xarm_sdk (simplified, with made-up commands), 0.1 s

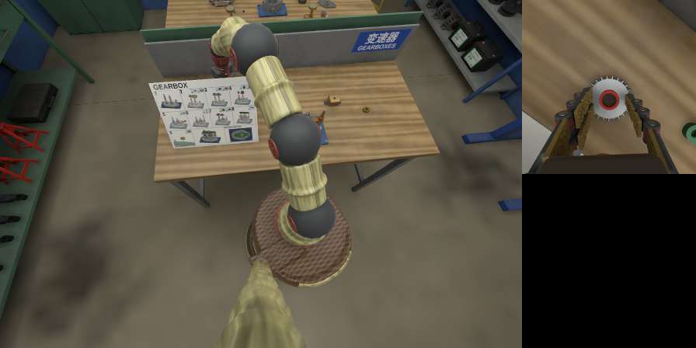R 811 -34 41, 17 5 -98, 30 -95 1, 50. Camera 31 164 841, 31 -17 -93, -47 -88 0
arm.set_servo_cartesian([810.9, -34.1, 41.5, 179.6, -10.0, 17.6])
arm.set_gripper_position(323)

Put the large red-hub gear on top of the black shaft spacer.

arm.set_servo_cartesian([810.6, -34.1, 39.7, 179.6, -10.1, 17.6])
